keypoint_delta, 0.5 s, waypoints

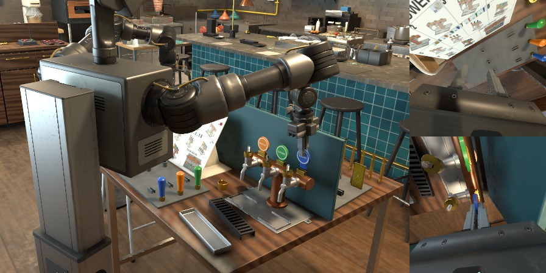R 359 556 1306, 11 99 2, 80 -10 59, 5. L -151 506 1728, 0 100 0, -10 0 -99, 44. Base. Camera 817, 1 36 93, 100 -2 0

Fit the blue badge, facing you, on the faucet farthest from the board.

R500507501504499504496500498 B500500500
